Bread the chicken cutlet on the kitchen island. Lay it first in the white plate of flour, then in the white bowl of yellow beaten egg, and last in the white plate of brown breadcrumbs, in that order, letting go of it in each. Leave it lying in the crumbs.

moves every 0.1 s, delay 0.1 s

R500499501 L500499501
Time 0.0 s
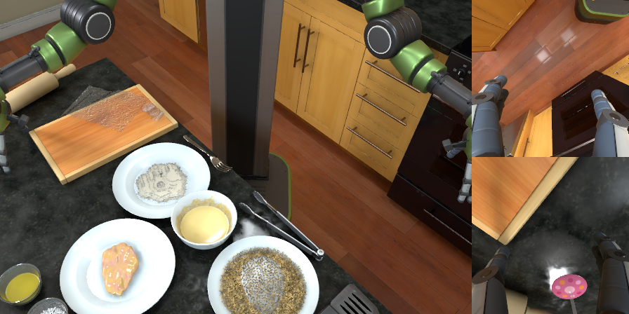C548 R353716447500600500492500400126t500425646i512574647m488574647e412643490 L649716425500600500507500600126t500575645i512426647m488426647e597643476

hold
hold
R500498501498499501500t500506500i500494500m500494500
R501495502497498503500t500512500i500488500m500488500
R502489502494495506500
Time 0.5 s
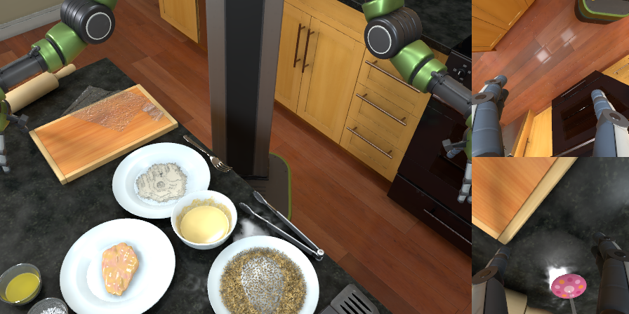C548 R353715447499600499493499400120t500431646i512568647m488568647e413644491 L649716425500600500507500600126t500575645i512426647m488426647e597643476

R502482502491493509500t500511499i500490499m500490499
R504474501489490512500t500503500i500501500m500501500
R505467499488489514500t500509501i500493501m500493501
R508462497490486514500t500503500i500497500m500497500
R510460493493483513500t500504500i500496500m500496500
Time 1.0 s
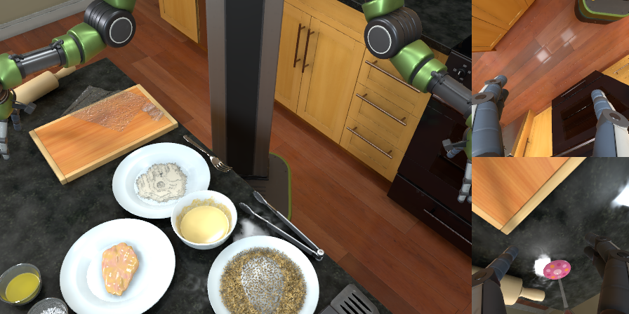C548 R354706447485598485506486401101t500442646i512559647m488559647e422652499 L649716425500600500507500600126t500575645i512426647m488426647e597643476

R513459489497481511500t500501499i500497499m500497499
R516458484500480510500t500510500i500493500m500493500
R521459478501480508500t500500499i500498500m500498500
R526461474503479507500t500499500
R530465470504479506500t500495500
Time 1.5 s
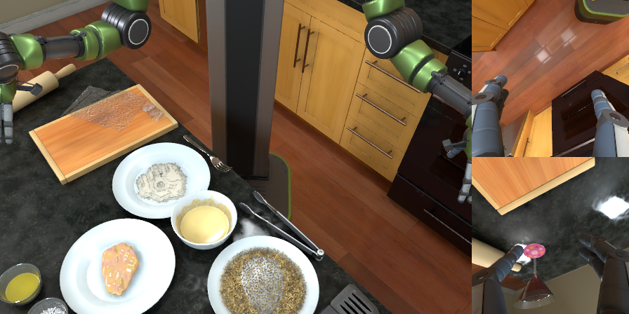C548 R362687439476594476539486409090t500446645i512553647m488553647e432656503 L649716425500600500507500600126t500575645i512426647m488426647e597643476

R533469467505478505500
R536473464505478504500
R538475461505478503500
R539477460506478502500
R539477459507479501500
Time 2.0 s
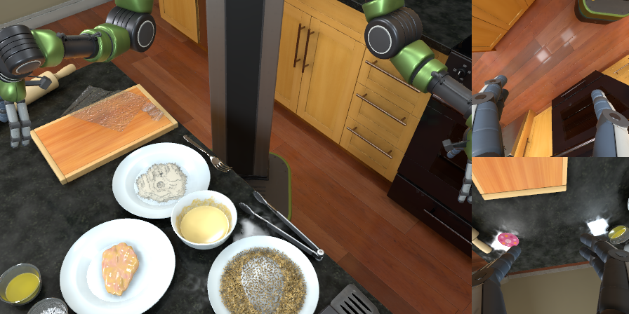C548 R375676425477594476564495423093t500444646i512554647m488554647e435655497 L649716425500600500507500600126t500575645i512426647m488426647e597643476

R539478459507479500500
R540477458507479499500
R540477458507479499500
R541475457508479499500
R541475457508479498500
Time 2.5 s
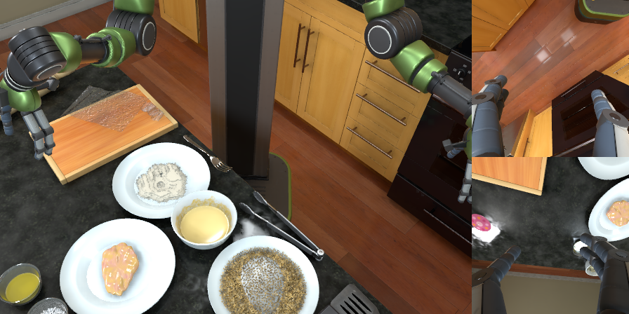C548 R392666406484597480585503447093t500444646i512554647m488554647e438650485 L649716425500600500507500600126t500575645i512426647m488426647e597643476

R542475456508480497500
R541476456508481496500
R541476456509482495500
R541475456510483494500
R542475456510484494500
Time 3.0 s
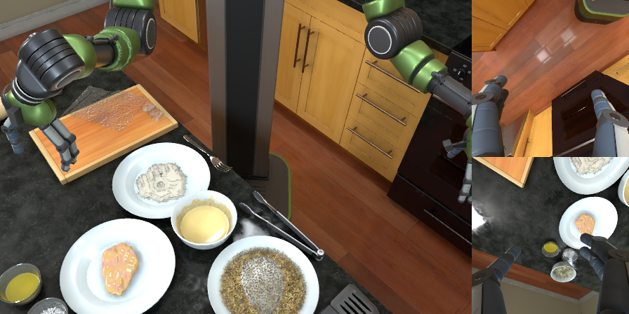C548 R412655385495600492597503476093t500444646i512554647m488554647e443635464 L649716425500600500507500600126t500575645i512426647m488426647e597643476

R542475456508484495500
R541475457505483497500
R541476458503482498500
R540476460501482499500
R535479465500485499500
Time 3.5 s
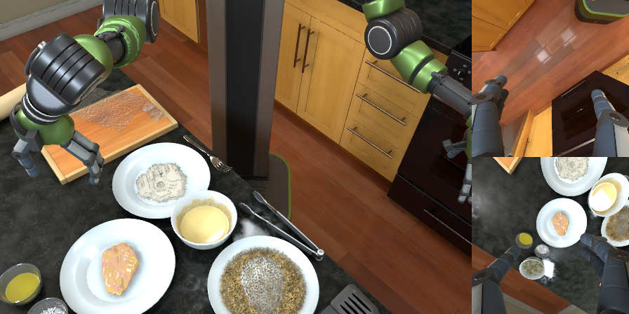C548 R429646368500600501600500498093t500444646i512554647m488554647e449619451 L649716425500600500507500600126t500575645i512426647m488426647e597643476

R528482471499488500500
R520488480499492500500
R512492488499495500500
R506496495
hold
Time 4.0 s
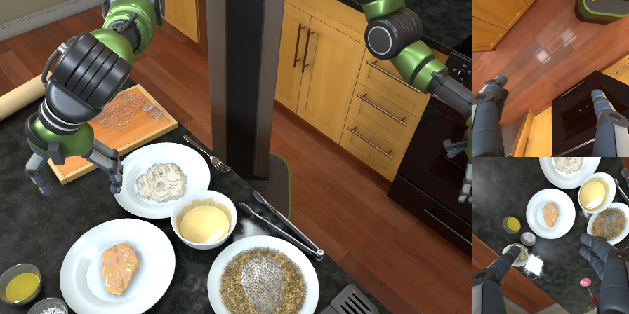C548 R439640357500600501599500513093t500444646i512554647m488554647e455605444 L649716425500600500507500600126t500575645i512426647m488426647e597643476

R499498501
hold
hold
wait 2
R498499503
R497499504
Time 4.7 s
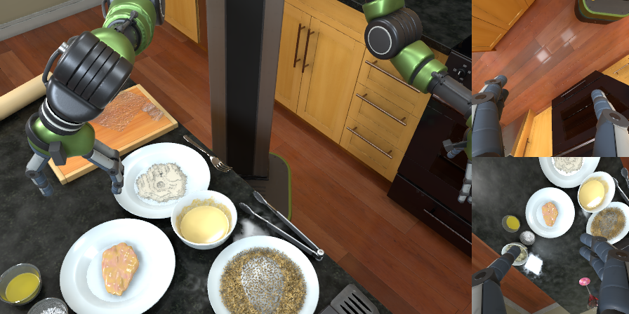C548 R440640356500600500599500514093t500444646i512554647m488554647e455604443 L649716425500600500507500600126t500575645i512426647m488426647e597643476

hold
hold
hold
hold
R499500502 L499500502
R499503502e500500499 L499503502e501502498
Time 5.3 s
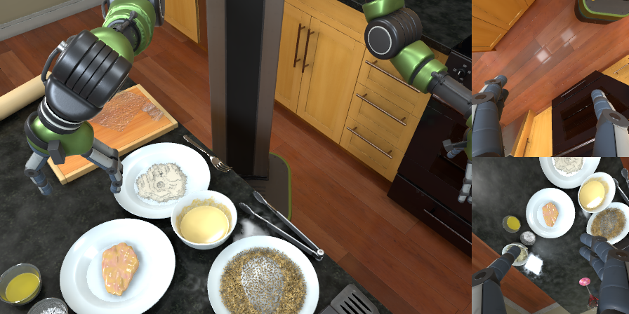C548 R439640357500600500599500514093t500444646i512554647m488554647e455605444 L649716425500600500507500600126t500575645i512426647m488426647e597643476

R499508502e500505499 L499507502e501507498
R499514502e500512499 L499513501e501513498
R499519502e500517498 L499519501e501519498
R499525501e500522499 L499525501e501523497
R499530501e500525499 L499530501e501525497
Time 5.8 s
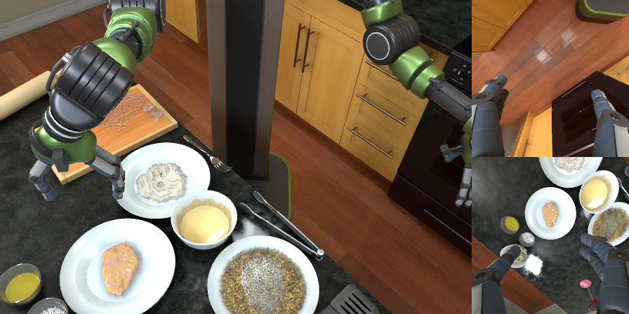C548 R439647357500600500599500514093t500444646i512554647m488554647e455611444 L649723425500600500507500600126t500575645i512426647m488426647e597649476

R499533502e500527500 L499532501e502525496
R499531502e500526499 L499530501e502525497
R499528502e500525499 L499527501e501525498
R499526502e500524499 L499525501e501526498
R499527502e500525499 L499527501e501526498
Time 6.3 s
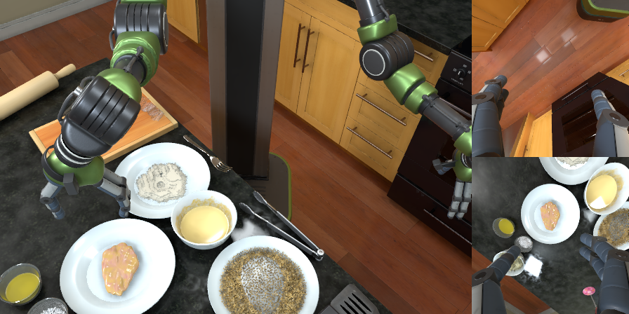C548 R439660357500600500599500514093t500444646i512554647m488554647e455624444 L649736425500600500507500600126t500575645i512426647m488426647e598661476

R499528502e500525499 L499528502e501526498
R499527502e500524499 L499526501e501526498
R499527502e499524499 L499525501e501525498
R499525502e499523499 L499524501e501525498
R498525502e499523499 L499525502e501525498
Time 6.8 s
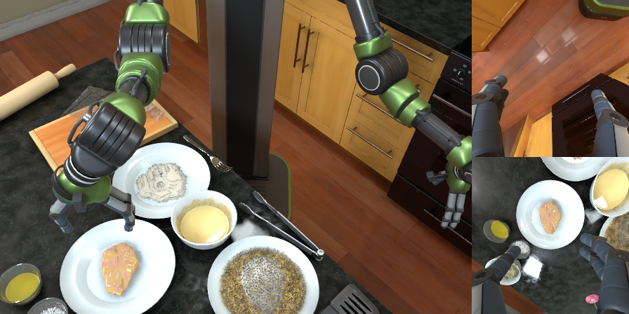C548 R439671357500600500599500514093t500444646i512554647m488554647e455633444 L649747425500600500507500600126t500575645i512426647m488426647e598671475

R498526502e499523499 L499526502e501525498
R499525502e500523499 L499525501e501525498
R499527502e500524499 L499526501e501525498
R499526501e500523499 L499525501e501525498
R499525501e500523498 L499524501e501525498
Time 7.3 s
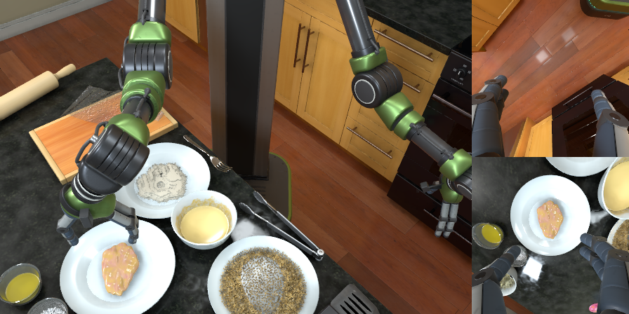C548 R439682357500600500599500514093t500444646i512554647m488554647e455645444 L649758425500600500507500600126t500575645i512426647m488426647e598682476

R499525501e500523499 L499525501e501525498
R499526502e500524499 L499526501e501525498
R499526502e500524499 L499526501e501525498
R499525502e500524499 L499524501e501525498
R499522502e500523498 L499522501e500526499
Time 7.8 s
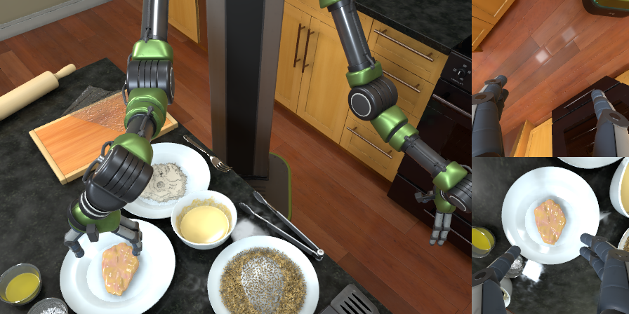C548 R439693357500600500599500514093t500444646i512554647m488554647e455656444 L649770425500600500507500600126t500575645i512426647m488426647e598693475

R499518502e500520498 L499518501e500525499
R499513502e500514498 L499512501e500518499
L500505501
hold
hold
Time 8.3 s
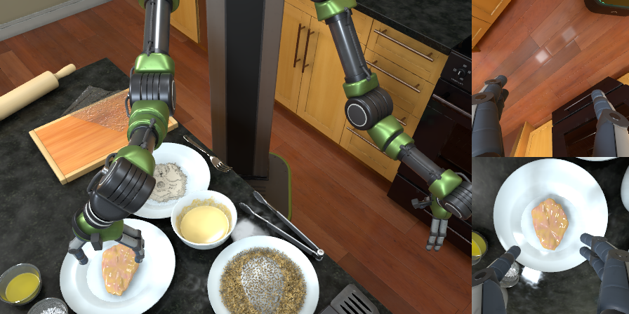C548 R439700357500600500599500514093t500444646i512554647m488554647e455665444 L649776425500600500507500600126t500575645i512426647m488426647e597703476

hold
hold
R499504503t500499500i500502500m500502500
R499509506
R500519510500502500500
R500528513
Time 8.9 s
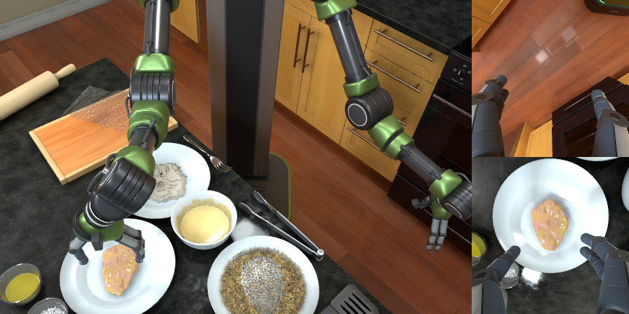C548 R439702358500600500599500514095t500443646i512555647m488555647e455667445 L649776425500600500507500600126t500575645i512426647m488426647e597703476

R500532512499503500500
R500533510
R499528506
R499522503
R499515502
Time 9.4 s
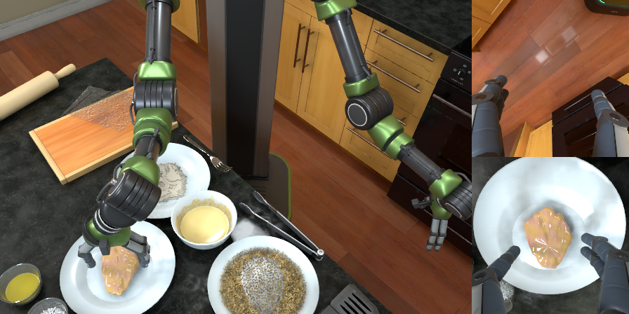C548 R440713361500600500599500511096t500443646i512556647m488556647e455675449 L649776425500600500507500600126t500575645i512426647m488426647e597703476

R499510502 L499499501
hold
hold
hold
R499500501
hold
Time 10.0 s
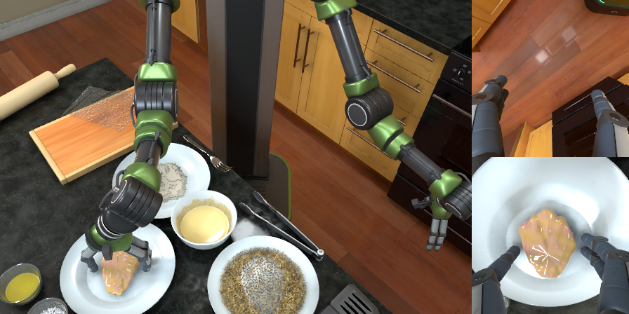C548 R439718361500600500599500511096t500443646i512556647m488556647e455676449 L649776425500600500507500600126t500575645i512426647m488426647e597703476

Rt500508500i500493500m500493500
R499501501t500511500i500489500m500489500
Rt500511500
Rt500511500i500489500m500489500
Rt500511500i500489500m500489500
Rt500512500i500488500m500489500
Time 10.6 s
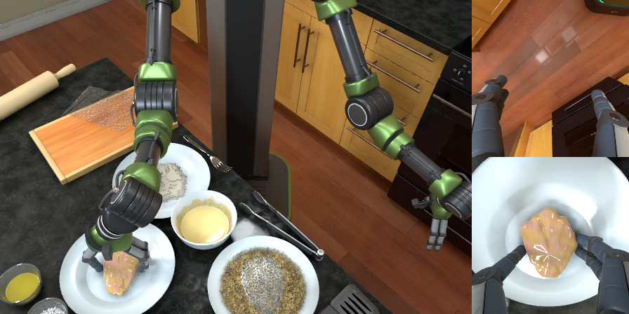C548 R440718361500600499599500511071t500457646i512545647m488544647e455676449 L649776425500600500507500600126t500575645i512426647m488426647e597703476

Rt500512500i500488500m500488500
Rt500504500i500488500m500488500
Rt500498500i500488500m500488500
R499502502t500497499i500488499m500494499
Rm500494499
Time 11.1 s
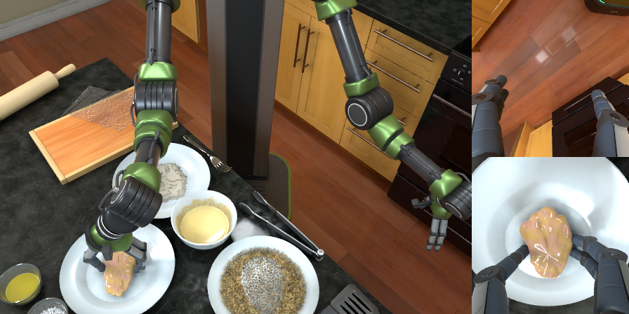C548 R440718361500600499599500511062t500458646i512538647m488536647e455676449 L649776425500600500507500600126t500575645i512426647m488426647e597703476

Rt500500499i500494499m500494499
Rt500501500
R498501502500500500500t500501500i500495500
Rt500501500m500495500
Rt500501500
Rt500501500
Ri500495500
Rt500503500i500498499m500498499
Rt500509500i500494499m500493499
Rt500515499i500489498m500489498
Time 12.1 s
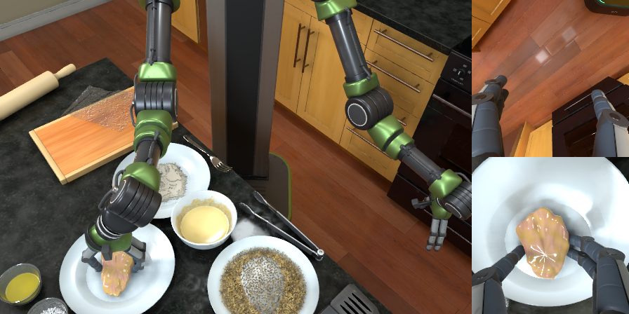C548 R440718361501600499599499511064t500453645i512535647m488532647e455676449 L649776425500600500507500600126t500575645i512426647m488426647e597703476

Rt500519498i500486498m500486497
Rt500518498i500486498m500486497
Rt500517497i500486497m500486497
Rt500516497i500485497m500486497
Rt500515497i500485497m500486497
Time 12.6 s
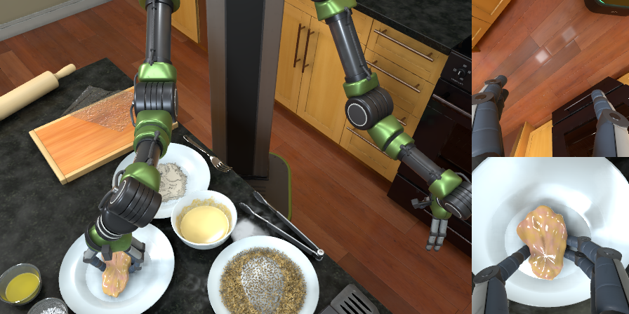C548 R439718361501600500599500511046t500464645i512529646m488525646e455676449 L649776425500600500507500600126t500575645i512426647m488426647e597703476

Rt500515497m500486497
Ri500487497
Rt500514497i500487497m500487497
Rt500512498i500489498m500489498
Rt500509499i500491499m500491498
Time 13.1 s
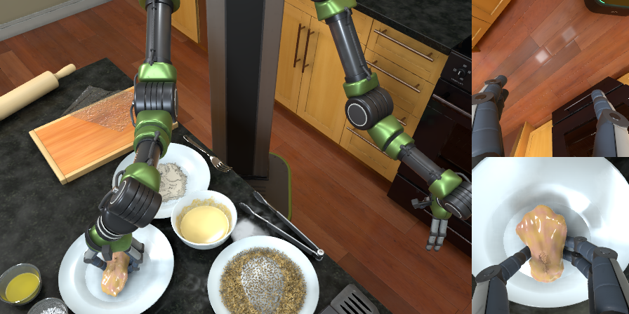C548 R439718361500600500599500511035t500469644i512523645m488519645e455676449 L649776425500600500507500600126t500575645i512426647m488426647e597703476

Rt500506500i500494499m500494499
Rt500503500i500496500m500498500
Rt500496501i500501501m500503502
Rt500497501
Ri500500501
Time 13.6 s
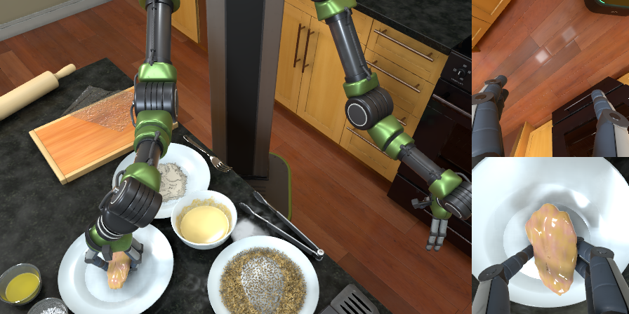C548 R440718361500600500599500511032t500469645i512520646m488516646e455676449 L649776425500600500507500600126t500575645i512426647m488426647e597703476

R500501501
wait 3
Rt500503500i500499500m500499500
Rt500507499i500496499m500496499
Rt500512498i500492498m500493498
Rt500515497i500490497m500491497
hold
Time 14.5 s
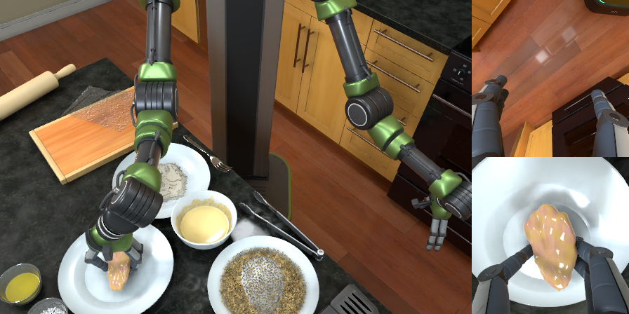C548 R440718361500600499599500511029t500469645i512518645m488514645e455676449 L649776425500600500507500600126t500575645i512426647m488426647e597703476

Rt500511497i500493498m500493498
Rt500508498i500494499m500495499
R499499501t500505499i500496500m500496500
R499497501t500503500i500498501m500498501
R499494501t500501501i500500501m500499501
R499490502t500500501i500500501m500500501
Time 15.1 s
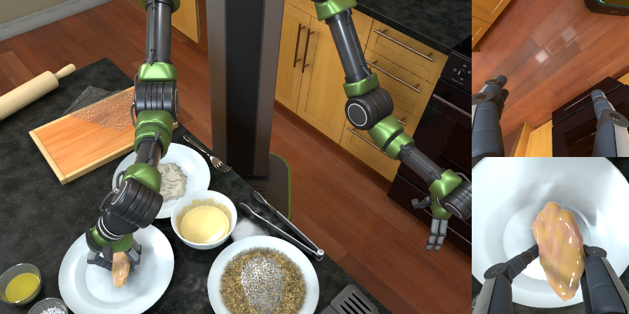C548 R440718361500600500599500511014t500478644i512511645m488508645e455676449 L649776425500600500507500600126t500575645i512426647m488426647e597703476

R499486502i500500501
R499484502t500501500i500500501m500501501
R499483501t500501500i500500501
R499484501
R499487501t500501500
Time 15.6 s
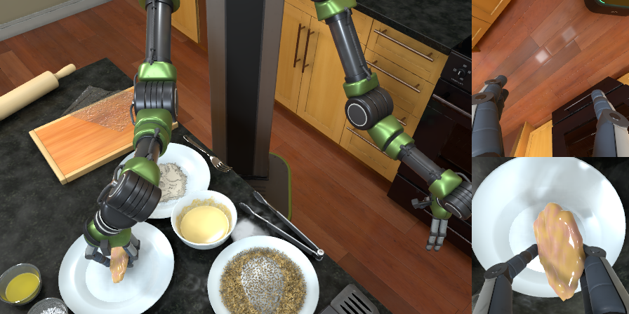C548 R440713361500600500599500511017t500476645i512512646m488509646e455675449 L649776425500600500507500600126t500575645i512426647m488426647e597703476

R499490501t500501500
hold
R499496502t500501500
R499498502
hold
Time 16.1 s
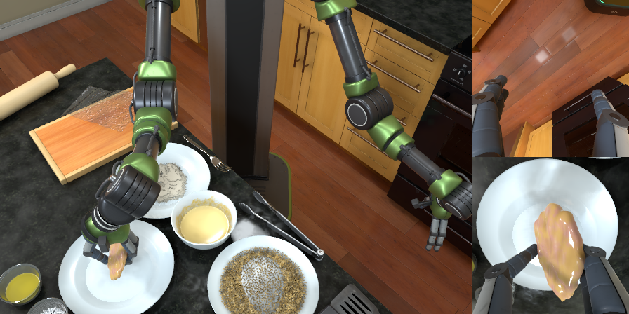C548 R440710361500600499599500511019t500475646i512513646m488509646e455674448 L649776425500600500507500600126t500575645i512426647m488426647e597703476

hold
R499497501 L499497501
R499491501e500488498 L499490501e501491498
R499481502e500479498 L499481501e501482498
R499472502e500471498 L499472501e501474498
R499466502500500500500e500468497 L499467501e500472499
R499469502e500469497 L499468502e500473499
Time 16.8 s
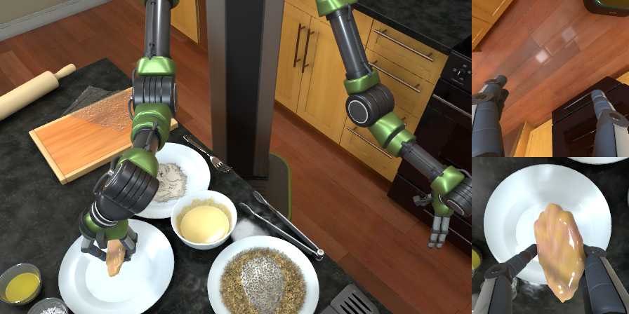C548 R440705361500600500599500511019t500475646i512513646m488509646e455669448 L649771425500600500507500600126t500575645i512426647m488426647e597699476

R499470501e500469498 L500470501e501473498
R499475501e500471498 L499474501e501472498
R499479501e500473499 L499479501e502471497
Re500481500 Le502479497
hold
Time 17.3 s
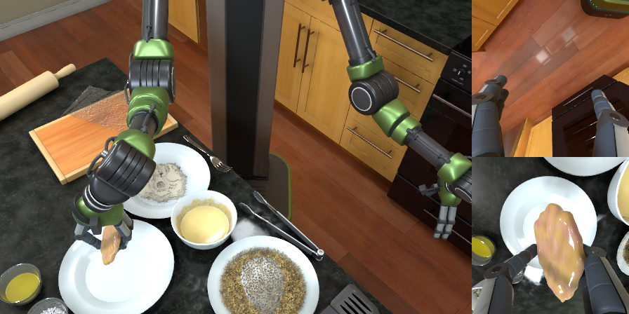C548 R440693361500600500599500511019t500475646i512513646m488509646e455657448 L649759425500600500507500600126t500575645i512426647m488426647e597688476

hold
hold
hold
hold
R500499505
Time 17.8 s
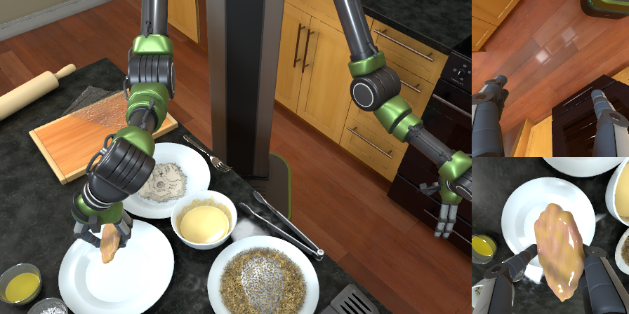C548 R440692361500600500599500511019t500475646i512513646m488509646e455656448 L649758425500600500507500600126t500575645i512426647m488426647e597685476

R501500510
R503503518500499500500
R505505526500497500500
R508508536500494500500
R509510543500491500500
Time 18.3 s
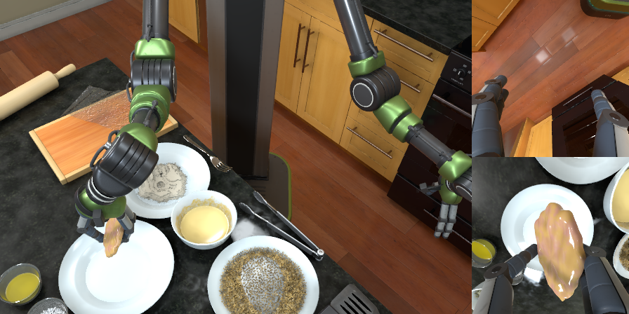C548 R441693367500600500599500512019t500475646i512513646m488509646e456665454 L649758425500600500507500600126t500575645i512426647m488426647e597685476

R510511548500488500500
R511511549501486500500
R511511549501485500500
R511511549501485500500
R511512549501485500500
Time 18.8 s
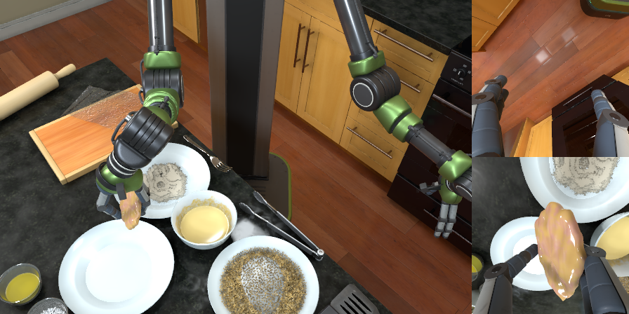C548 R446697384500600499596500528019t500475646i512513646m488509646e457680467 L649758425500600500507500600126t500575645i512426647m488426647e597685476

R511512549501486500500
R511512549501486500500
R510512548500487499500
R509511544500489499500
R508509538500492500500
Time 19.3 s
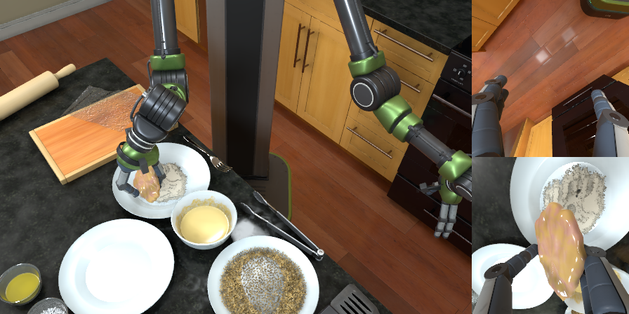C548 R451703407500600500587500550019t500475646i512513646m488509646e458695490 L649758425500600500507500600126t500575645i512426647m488426647e597685476

R507507531501495500500
R505506524501497500500
R503504517
R502503512
hold
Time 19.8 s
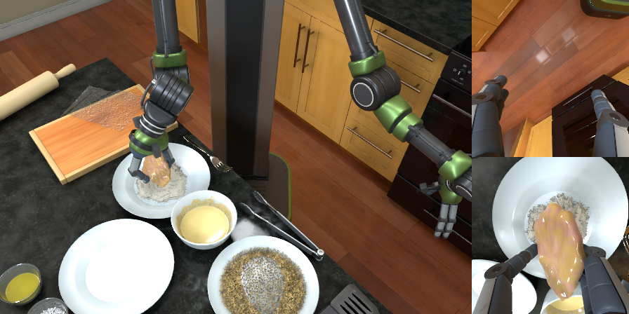C548 R454706418500600500584500555019t500475646i512513646m488509646e458699498 L649758425500600500507500600126t500575645i512426647m488426647e597685476

hold
hold
hold
R498503502
R498507503
R498515503
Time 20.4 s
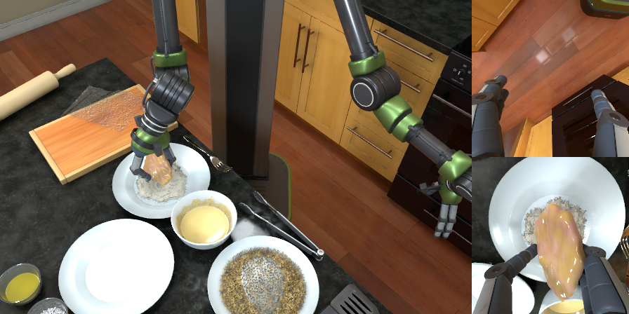C548 R454707419500600500584500555019t500475646i512513646m488509646e458699500 L649758425500600500507500600126t500575645i512426647m488426647e597685476

R498520503499499500500
R498522503
R498519503
R499513501
R499508501
